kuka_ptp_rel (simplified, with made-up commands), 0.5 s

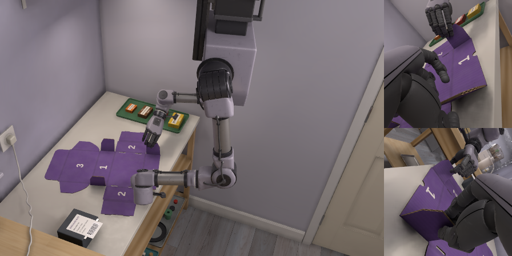R joints -22 1 108 57 -74 -108, 290 -109 56, 34 27 -90, -5 96 27, 0, tips 15 39 123, 21 51 125, 5 52 124, -11 50 121, -29 49 109. L joints -17 10 99 67 -74 -89, 287 151 34, 8 -32 -94, -20 92 -33, 28, tips 15 -17 108, 24 -76 110, 5 -44 75, -11 -40 66, -27 -38 60. Torso joints 679. Base. Camera 112 1337 1380, -1 -77 -64, -100 -5 7

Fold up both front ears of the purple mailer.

L: PTP_REL {A1 1.83, A2 -5.70, A3 -0.84, A4 0.27, A5 -5.53, A6 -3.05}
L: GRIP(28.5)
